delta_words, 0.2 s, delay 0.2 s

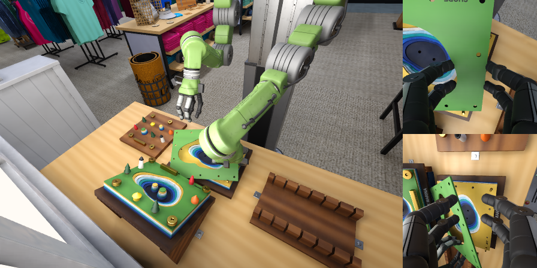R -93 460 561, -17 93 -31, 46 35 81, 36, tips 18 -26 147, 18 26 147, -18 26 147, -18 -26 146. L 55 527 389, 17 88 44, 98 -10 -18, 43, tips 18 29 146, 18 -30 146, -18 -30 146, -18 29 146. Base. Camera 622, -7 71 70, 100 10 0

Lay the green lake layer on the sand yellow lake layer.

R left 66 up 6 away 18 tipaway 12 tipright 6t500500500i500500500m500500500r500500500 L right 0 tipaway 0 close 15t500476492i500533488m500534488r500467488 B500500500
